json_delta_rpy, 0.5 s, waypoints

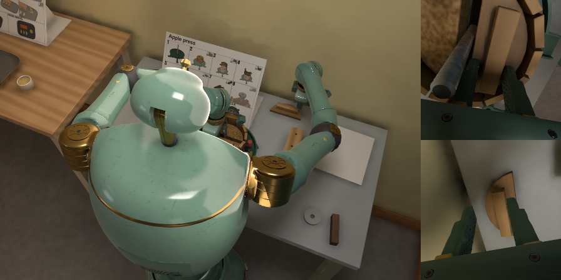R 631 -335 858, 20 -4 -98, -96 17 -21, 38. L 339 -45 930, -1 1 -100, -98 19 1, 29. Base. Camera -357 -201 2015, 53 13 -84, 21 -98 -2

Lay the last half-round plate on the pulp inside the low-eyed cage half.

{"right": {"position": {"x": 3.5, "y": 13.7, "z": -20.3}, "rotation": {"roll": 0.3, "pitch": -0.4, "yaw": -0.5}}, "left": {"position": {"x": 0.5, "y": 0.7, "z": 32.2}, "rotation": {"roll": 0.0, "pitch": 0.1, "yaw": 0.3}, "grip": 0.26}, "base": {"forward": 0.0, "left": -0.1, "turn_left": 0.0}}
